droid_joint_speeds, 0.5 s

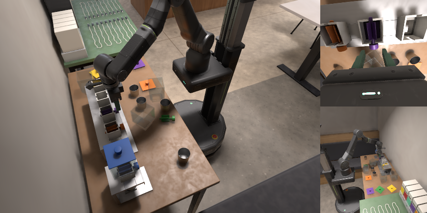R joints -25 46 70 1 63 25, 609 194 204, 0 2 -100, 1 -100 -2, 46. Torso joints 475. Base. Camera 652 853 912, -24 -61 -76, -92 39 -1

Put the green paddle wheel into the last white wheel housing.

[-0.26, -0.28, 0.60, -0.02, -0.31, 0.54, 0.51, 0.000, 0.000, 0.000, 0.000]
